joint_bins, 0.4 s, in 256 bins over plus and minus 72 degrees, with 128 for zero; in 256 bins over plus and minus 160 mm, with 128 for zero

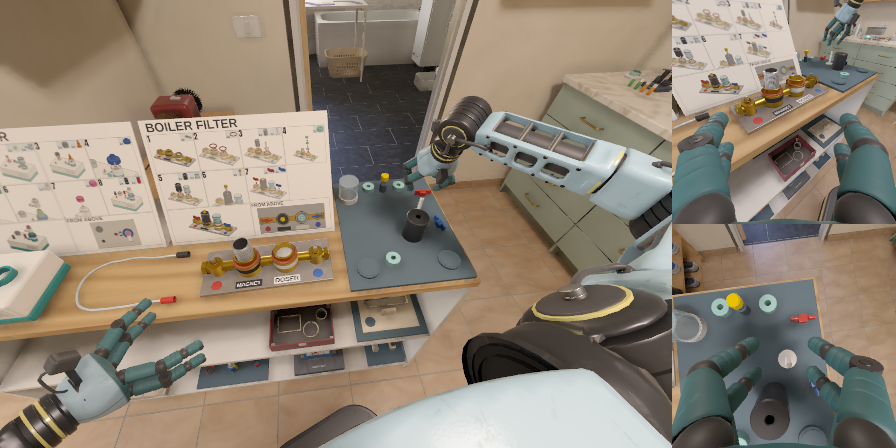R joints 29 87 -30 110 -112 74 -39, 482 -470 122, 37 -19 -91, -46 -89 0, 49, tips 19 -33 131, 19 33 131, -19 33 131, -19 -33 131. L joints -28 17 15 135 83 -67 30, 380 145 99, 50 -81 -31, -85 -52 0, 112, tips 19 66 131, 19 -66 131, -19 -66 131, -19 66 131. Torso joints 698. Base. Head -27 49. Camera 121 -37 546, 59 -30 -75, -45 -89 0

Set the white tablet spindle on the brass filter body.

126 129 127 128 127 125 130 113 128 128 128 128 128 128 128 128 128 128 128 128 128 128 128 128 128 128 128 255 128 128 128 128 128 128 128 128 128 128 128 128 128 128 128 128 128 128
